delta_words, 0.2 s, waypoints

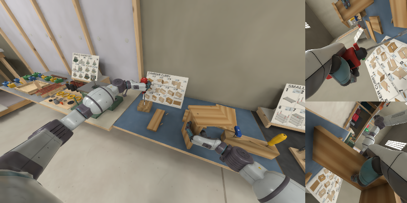R 248 511 410, -10 -1 99, -99 0 -10, 11, tips 23 39 153, 29 71 154, 6 70 154. L -25 404 766, 60 7 80, -80 5 60, 0, tips 14 -51 143, 28 -40 132, 8 -41 98. Base. Head 22 38. Camera 1446, 0 62 79, 100 0 0

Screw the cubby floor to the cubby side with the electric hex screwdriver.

R left 1 up 1 tipaway 0 close 11t496538484i500473487m501487494 L up 1 near 1 tipaway 0t504475489i499505496m501502495 B500500500
